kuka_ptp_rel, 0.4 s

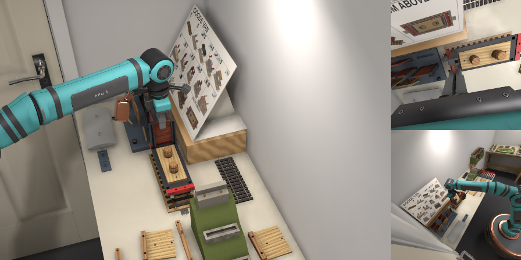R joints -6 18 75 0 87 -162, 835 82 163, 0 0 -100, -21 -98 0, 4. Base. Camera 353 -1095 1243, 34 67 -66, 87 -48 -4

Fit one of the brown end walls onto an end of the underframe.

PTP_REL {A1 0.04, A2 -0.01, A3 0.94, A4 0.00, A5 -0.93, A6 -0.04}
GRIP(0.0)
